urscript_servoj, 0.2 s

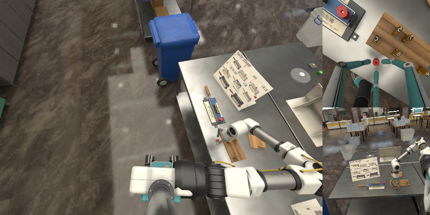R joints 5 95 -41 113 -101 55 6, 293 -443 897, 0 0 -100, -94 -33 0, 38, tips 0 -25 199, 21 13 199, -22 13 200. Torso joints 494. Base. Camera 35 -10 1997, 42 2 -91, 4 -100 -1
servoj([0.0934, 1.6591, -0.7179, 1.9789, -1.7694, 0.9653, 0.0963])
rq_move(200)
set_thumb([0.000, -0.025, 0.199])
set_index([0.021, 0.013, 0.199])
set_middle([-0.022, 0.013, 0.200])
set_torso([0.494])
set_base([0.000, 0.000, 0.0000])

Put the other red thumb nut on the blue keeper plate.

servoj([0.0927, 1.6609, -0.7192, 1.9768, -1.7644, 0.9622, 0.0896])
set_base([0.000, 0.000, 0.0001])
